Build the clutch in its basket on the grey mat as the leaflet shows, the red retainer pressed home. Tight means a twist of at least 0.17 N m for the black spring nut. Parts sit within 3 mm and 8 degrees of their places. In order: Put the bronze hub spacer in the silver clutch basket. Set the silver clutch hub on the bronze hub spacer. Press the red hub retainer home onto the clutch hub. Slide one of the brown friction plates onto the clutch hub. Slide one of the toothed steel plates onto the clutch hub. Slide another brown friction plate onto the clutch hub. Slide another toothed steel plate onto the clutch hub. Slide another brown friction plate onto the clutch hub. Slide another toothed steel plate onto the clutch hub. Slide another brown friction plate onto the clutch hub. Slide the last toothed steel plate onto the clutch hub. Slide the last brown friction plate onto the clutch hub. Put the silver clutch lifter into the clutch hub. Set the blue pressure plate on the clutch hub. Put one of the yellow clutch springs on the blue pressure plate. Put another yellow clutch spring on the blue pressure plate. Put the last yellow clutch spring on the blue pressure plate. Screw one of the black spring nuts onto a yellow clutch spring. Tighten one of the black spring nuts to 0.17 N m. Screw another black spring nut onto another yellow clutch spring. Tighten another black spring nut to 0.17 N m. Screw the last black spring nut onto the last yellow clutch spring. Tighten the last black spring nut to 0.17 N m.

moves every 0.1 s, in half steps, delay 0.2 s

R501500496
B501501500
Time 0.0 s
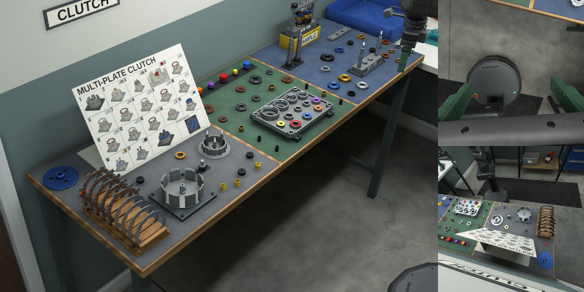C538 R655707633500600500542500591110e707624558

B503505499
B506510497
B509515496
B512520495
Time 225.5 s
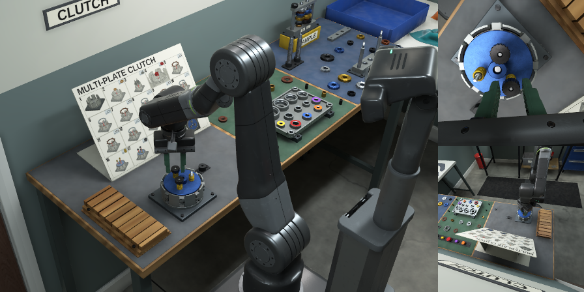C538 R474746538500600500405500467030e514627481

hold
R502500499498496500500
hold
hold
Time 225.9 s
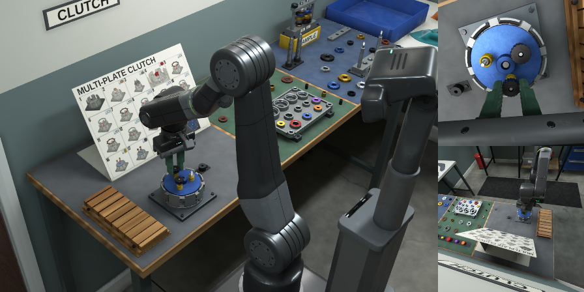C538 R473746538500600500420500440022e514627481

hold
R502500499500546500500
R502500499500592500500
R502500499500608500500
R500498498500608500500
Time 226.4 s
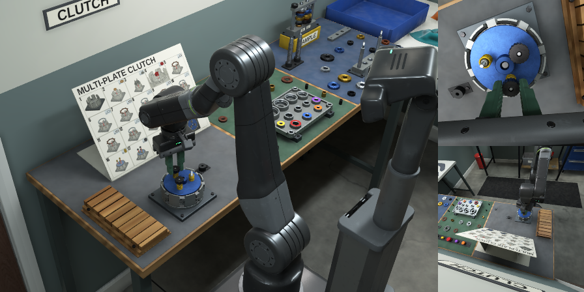C538 R473746538500600500408500461022e514627481

R500498498500608500500
R500498498500608500500
R500498498500608500500
R500498498500608500500
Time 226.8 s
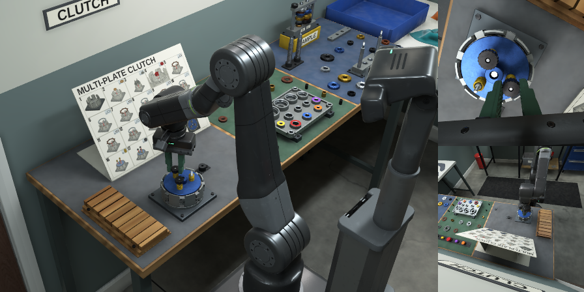C538 R474746538500600500409500542022e514627481

R500498498500608500500
R500498500500608500500
R500498500500608500500
R500498500500608500500
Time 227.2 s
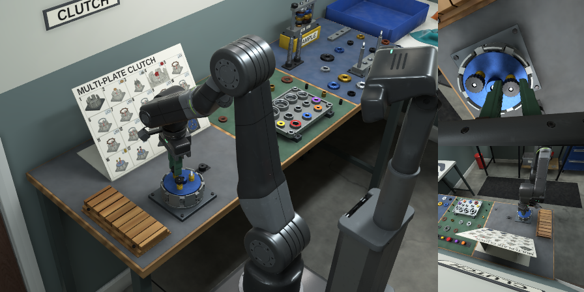C538 R474746538500600500469500595022e514627481

R500498500500608500500
R500498500500610500500
R500498500500610500500
R502498499500602500500
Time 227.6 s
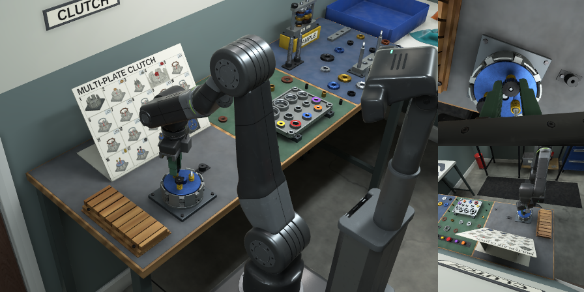C538 R474746538500600500549500587022e514627481

R502498499500564500500
R502498499500524500500
hold
hold
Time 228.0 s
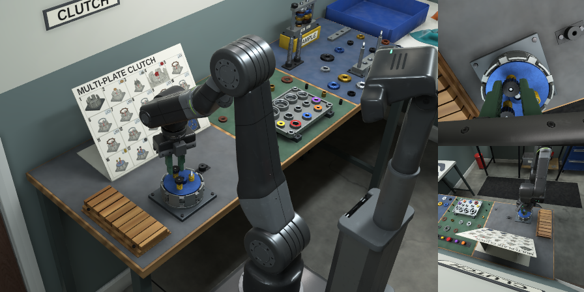C538 R473746538500600500589500546023e514627481

R500498500500534500500
R500498500500566500500
R502498499500576500500
R502500499500576500500
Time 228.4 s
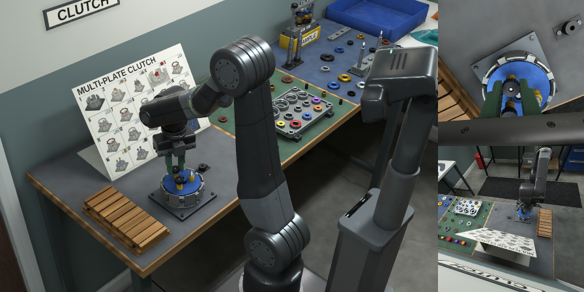C538 R473746538500600500596500529023e514627481

R500500498500578500500
R500500498500574500500
R500500498500546500500
R502498500500516500500
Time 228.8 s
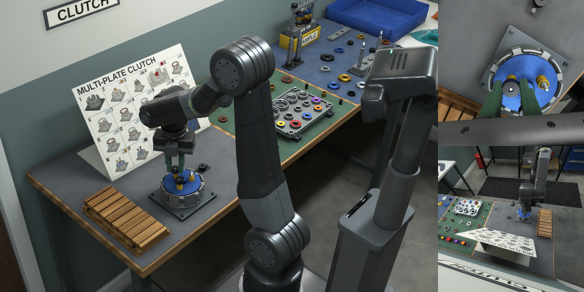C538 R473746538500600500596500473023e514627481

hold
hold
R502498500500500500510
R502498500500500500508
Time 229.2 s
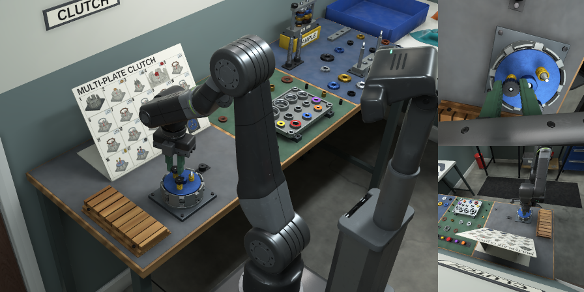C538 R473746538500600499592500460023e514627481

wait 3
R500500498
R500500498
hold
hold
R502476500
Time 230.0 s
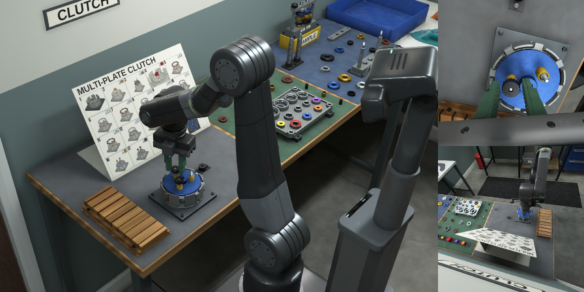C538 R474746538500600499592500460031e514627481

R507456504502496500513
R525456517502486500500
R546468532500474500500
R564482549500448500500
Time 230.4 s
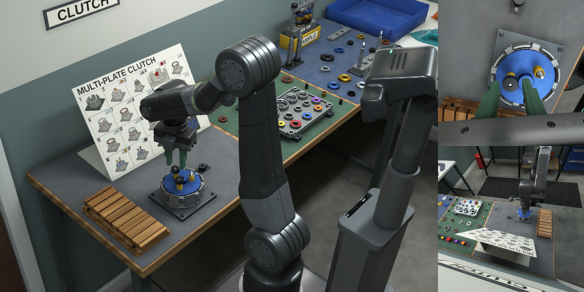C538 R476739540500600500594500465031e519625479

R576496558500424500500
R578506559500414500500
R578512559500410498500
R578516559500408498500
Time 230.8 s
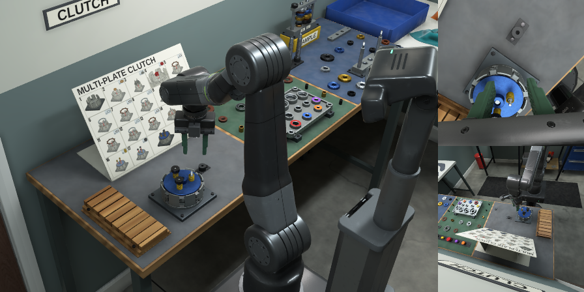C538 R491738552499600499599501515044e522625483

R576520558500408498500
R576522558502408500500
R576524558502408500500
R575530556502410499500
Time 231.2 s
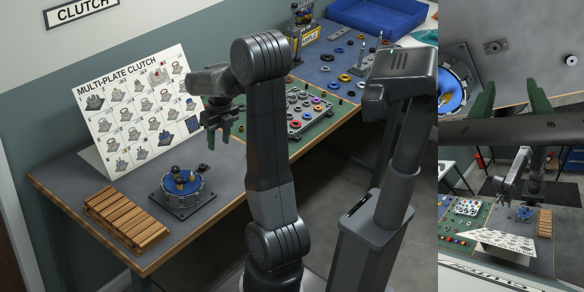C538 R508742565499600499566501575044e524628493

R573534555502412499500
R569544552500428498500
R561552546500448498500
R538550528502470499500
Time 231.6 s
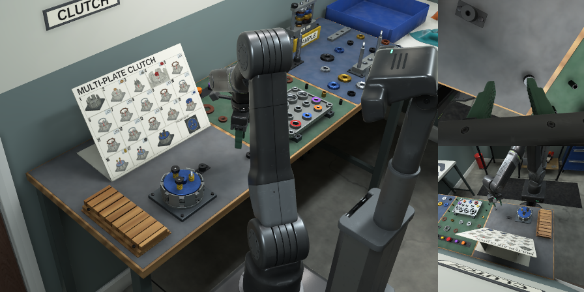C538 R525750577500600499508501600044e527633506

R516542510
R504524501500498500500
R500508498
hold
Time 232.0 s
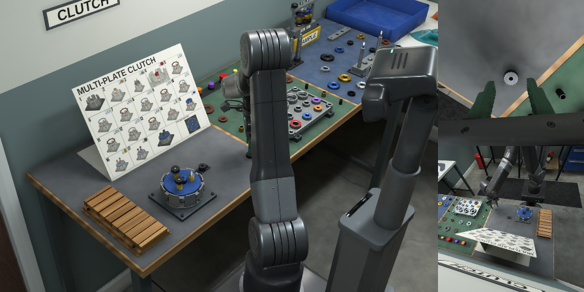C538 R530759582500600499495501600044e528637514

hold
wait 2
R497498495
hold
hold
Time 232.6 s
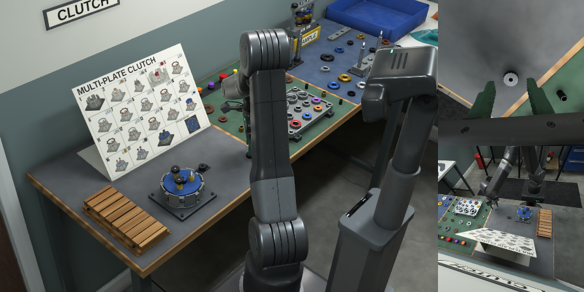C538 R530760582500600499495501600044e528637514

hold
R500512498
R500526498
R500532498
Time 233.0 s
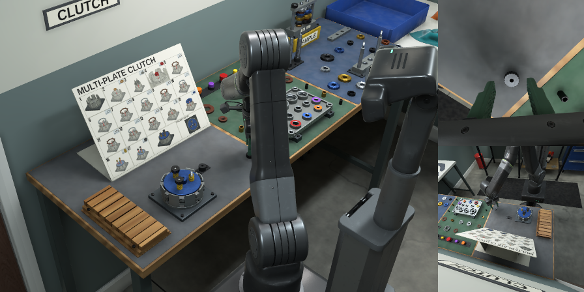C538 R530761581500600499495501600044e527638515

R500528498
R500516498502500500500
hold
hold
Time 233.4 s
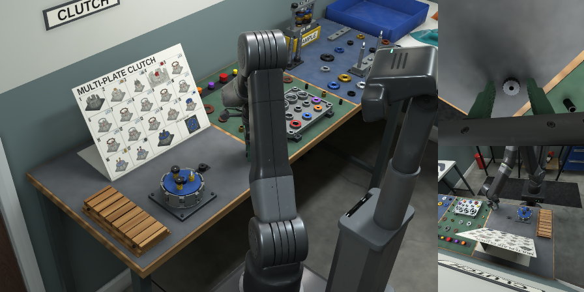C538 R530767582500600500495500600044e527640519

R500498498500500500460
R500500498500500500460
R500500498500500500460
hold
hold
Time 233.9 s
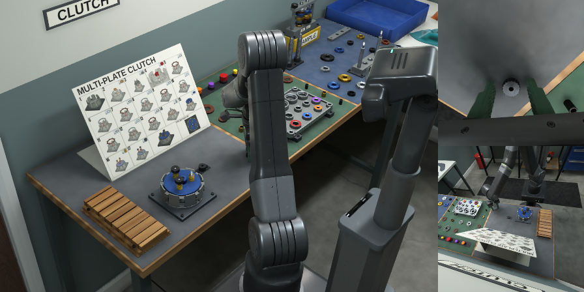C538 R530767582500600500495500600044e527640519

hold
hold
R499498498500500498473
hold
hold
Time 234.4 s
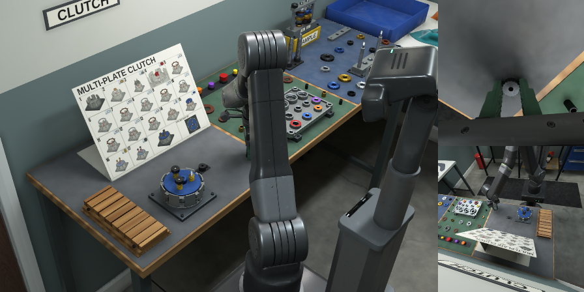C538 R530767582500600500495500600023e527640519

hold
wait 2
R498476493500498500500
R493452488500492500500
R476440471502470500500
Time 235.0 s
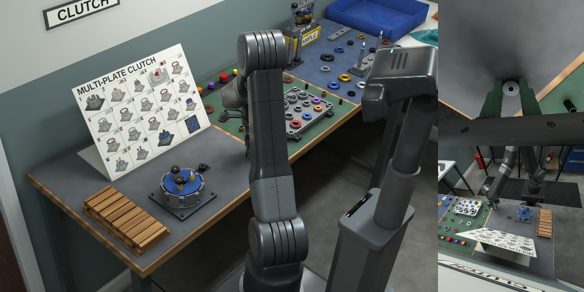C538 R530766581501600500495500600022e527639517

R458442454500448500500
R450450446500430500500
R448460444500416500500
R447466441500412502500
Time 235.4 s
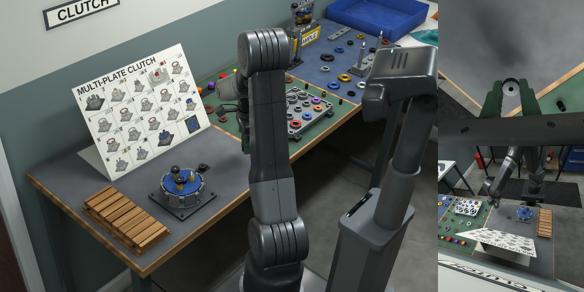C538 R523754574501600500466500594022e526632504

R447470441498412501500
R447472441498412500500
R445474441500412500500
R443476438500412500500
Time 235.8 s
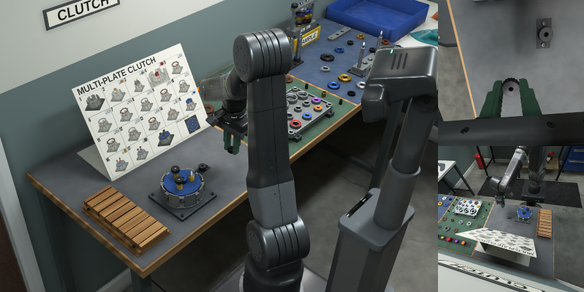C538 R511747562500600500415500552022e524627491

R443476438500414500500
R443478438500414502500
R443480438498416501500
R443482438498434500500
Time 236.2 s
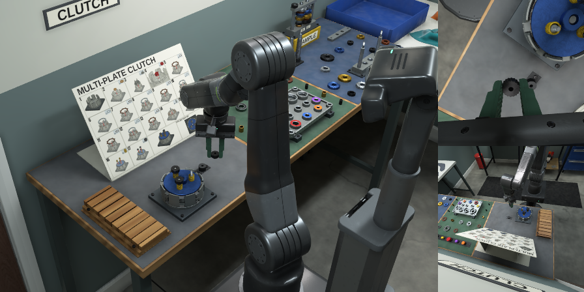C538 R499742549501600501401501487022e525625480

R446486443500458500500
R465498460500480502500
R482508481
R493508494
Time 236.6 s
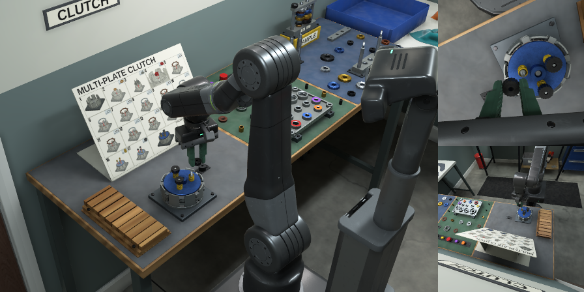C538 R487739536501600501416501446022e526623473

R499502498500500500500
hold
R502500500
hold
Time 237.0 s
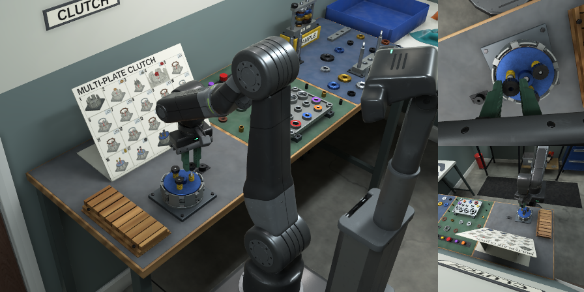C538 R485740534500600500416500445022e525624474

R500508500
R500516502
R500524502
R502524500
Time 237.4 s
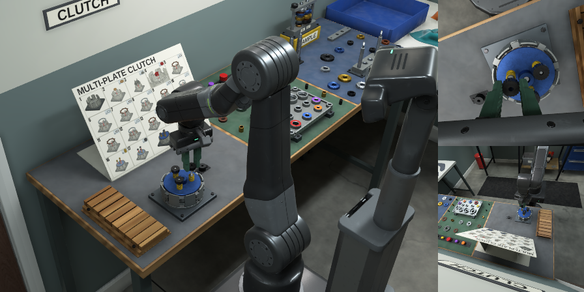C538 R485741535500600500416500445022e524624475

R502516499
hold
hold
R500502498500550500500
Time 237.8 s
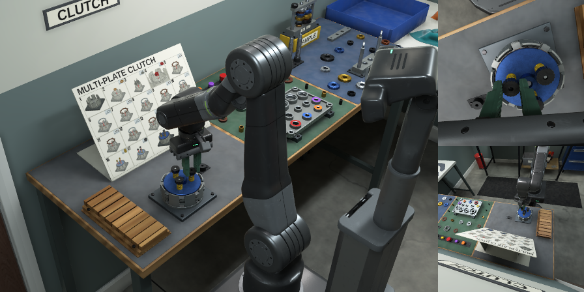C538 R485745535500600500416500446022e522624477

R500502498500600500500
R500502498500618500500
R500502498500618500500
R500502498500618500500
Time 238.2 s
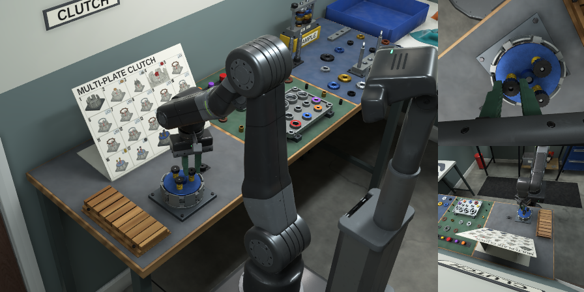C538 R485745535500600500400500491022e522624477

R500502498500620500500
R500502498500620500500
R500502498500618500500
R500502498500618500500
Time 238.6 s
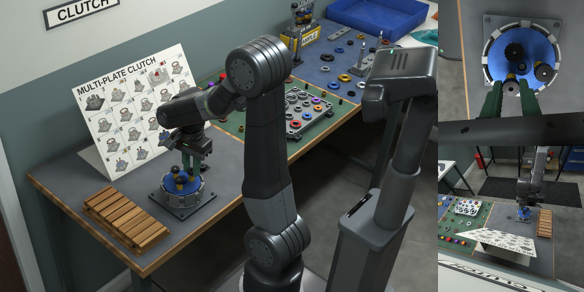C538 R485745535500600500431500572022e522624477

R500502498500620500500
R500502498500620500500
R500502498500618500500
R500502498500618500500
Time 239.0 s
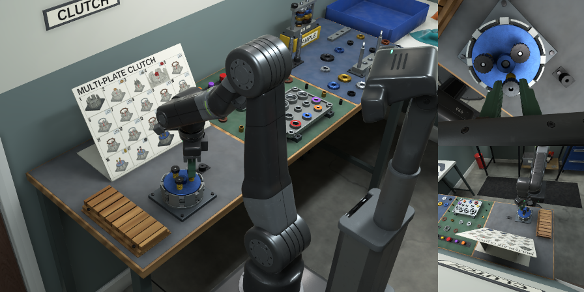C538 R485745535500600500514500599022e522624477

R500502498500618500500
R500502498500620500500
R500502498500620500500
R500502498500618500500
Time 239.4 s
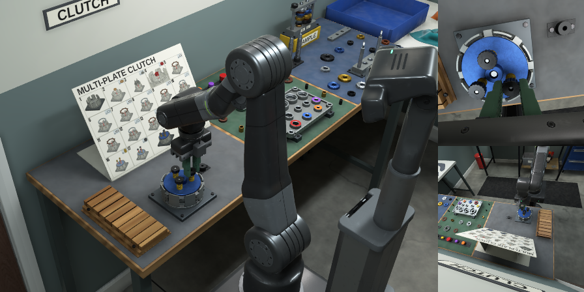C538 R485745535500600500586500551022e522624477

R500502498500618500500
R500502498500620500500
R500502498500620500500
R500502498500618500500
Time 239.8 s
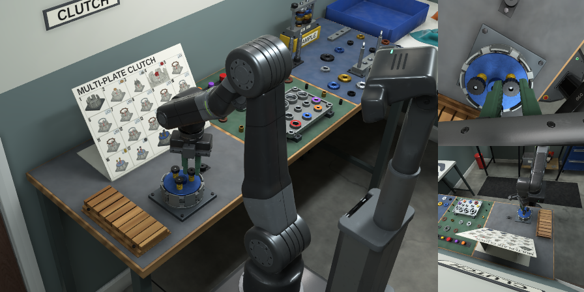C538 R485745535500600500594500465022e522624477

R500502498500618500500
R500502498500618500500
R500502498500620500500
R500502498500620500500
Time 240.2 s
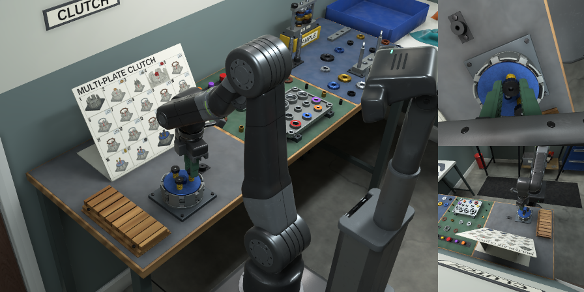C538 R485745535500600500531500405022e522624477

R500502498500610500510
R500502498500568500508
R500502498500524500500
hold
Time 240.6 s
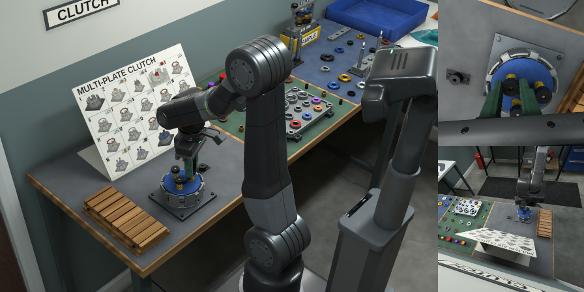C538 R485745535500600500451500413022e522624477

R500498500500492500500
R500498500500450500500
R500498498500406500500
R500500498500388500500
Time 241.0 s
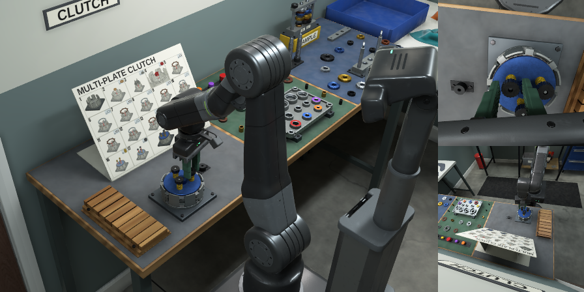C538 R485746535500600500454500411030e522625477

R502500500500384500500
R502498500500382500500
R500498498500382500500
R500500498500384500500
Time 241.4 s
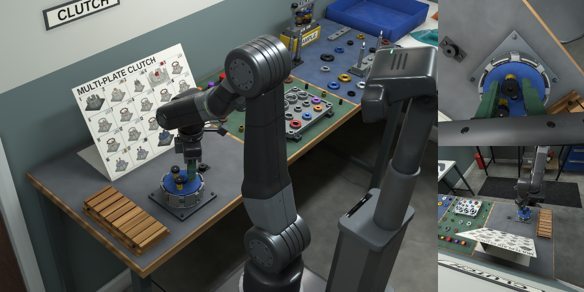C538 R485746535500600500537500407030e522625477

R500500500500384500500
R500500500500382500500
R500500498500382500500
R502498499500382500500
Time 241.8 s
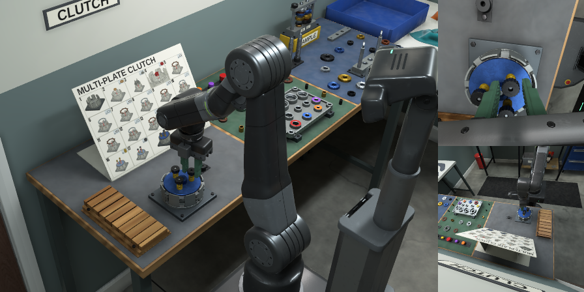C538 R485746535500600500596500471030e522624477

R502498500500384500500
R500500500500384500500
R500500498500382498500
R500500498500382498500
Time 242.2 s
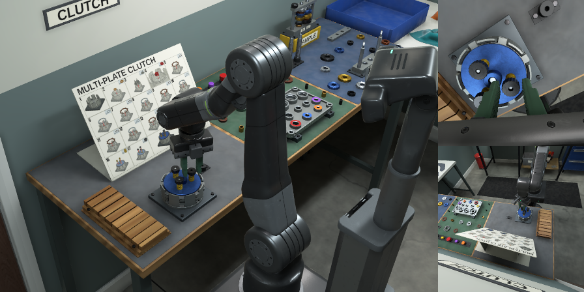C538 R485746535500600500583500556030e522624477

R500498500500382500500
R500498500500384500500
R500500498500384500500
R500500498500382500500
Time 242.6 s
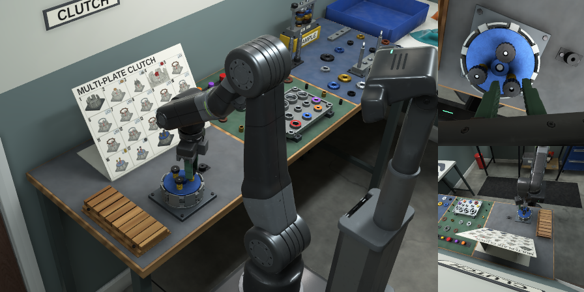C538 R485746535500600500507500600030e522624477

R502500500500382500500
R502498500500384500500
R500498500500384500500
R500500498500382500500
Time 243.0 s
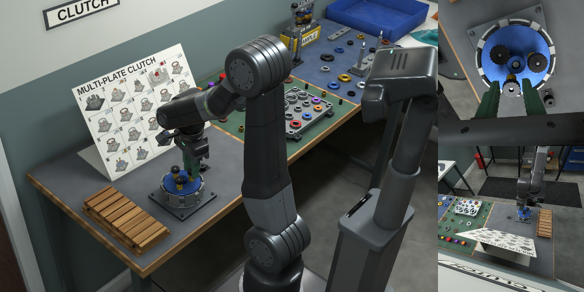C538 R485746535500600500426500567030e522625477

R500500498500382500469
R500500498500382500500
R500500500500392500500
R500500500500434500500
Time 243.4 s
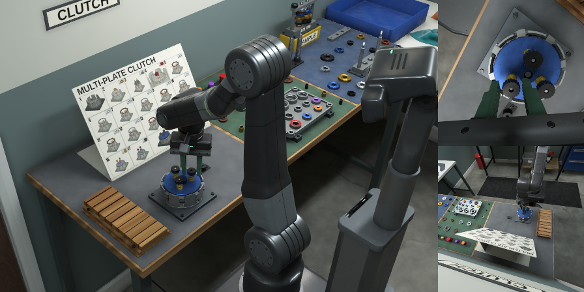C538 R485746535500600500401500484030e522625477

R500498500500476500500
hold
hold
hold
